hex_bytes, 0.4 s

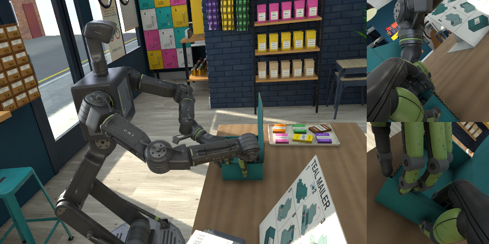R 162 670 975, 0 100 5, 19 -5 98, 5, tips 15 41 123, 21 60 126, 4 61 126, -12 62 121, -28 63 109. L 83 628 1000, 40 84 -38, -58 55 60, 34, tips 15 -24 124, 21 -71 126, 4 -74 124, -12 -72 121, -27 -73 109. Base. Camera 1523, -5 40 92, 99 12 0

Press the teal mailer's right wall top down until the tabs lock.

800800800800800800E787F272A8438098A382A7F786A8127FE83E8087F78307FE800800800800800800CCA80880C80180080080080982A807800800800800800800800800800
